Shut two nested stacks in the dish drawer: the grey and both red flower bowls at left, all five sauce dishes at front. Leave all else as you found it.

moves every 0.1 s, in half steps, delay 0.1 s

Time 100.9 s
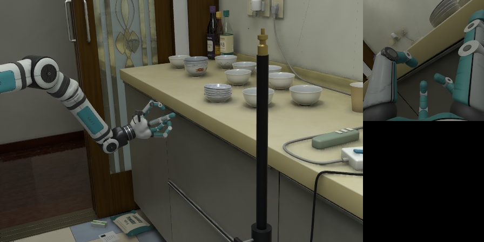C517 R483623676588474540523597511049t500468633i612464630m519526633r481526633l390465632e390561598

R503496499501500498500
R513496505503500492500
R526496511506500489500
R536496513507500486500
R536494513507500486500
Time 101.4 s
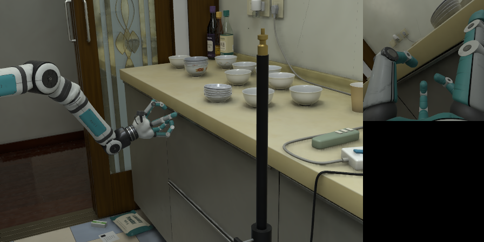C517 R486623678587470540527595513049t500468633i612464630m519526633r481526633l390465632e390567597

R528492510505500487500
R521488507503500491500
R510484501502500494500
R501482498
R495484496
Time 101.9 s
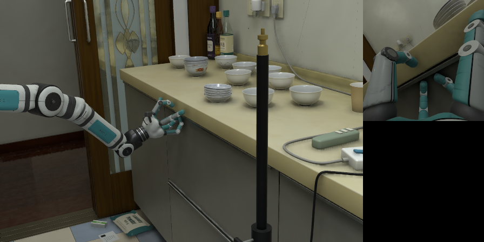C517 R493621681583460538537591516049t500468633i612464630m519526633r481526633l390465632e392582594

R491488495
R489488494
R489488494499500502500m501499500
R491488495r500498500
hold
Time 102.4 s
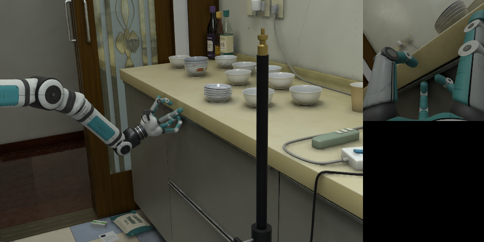C517 R491619680583460538536592516052t500468633i612464630m519529634r481529634l390465632e392576595

Rm500495499r499495499
Rr499494498
R495492496m500494498
R486492491501500503500m500493498r500493498
R475492487498500506500m501492497r500492497
R466492483497500508500
